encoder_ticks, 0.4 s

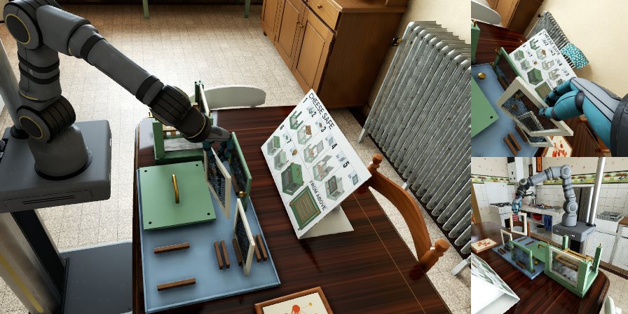R joints 35 8 -4 105 40 48 -75, 454 -193 317, 2 -1 -100, 97 24 2, 4, tips 13 32 105, 18 48 105, 3 48 105. Torso joints 576. Base. Camera 311 -773 889, 23 69 -69, 97 -24 8
2445,2137,2008,3242,2507,2600,1198,4,13,32,105,18,48,105,3,48,105,576,0,0,2048

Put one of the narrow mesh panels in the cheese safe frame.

2363,2000,2076,3308,2475,2669,1215,0,13,42,102,18,42,103,3,44,103,576,0,0,2048
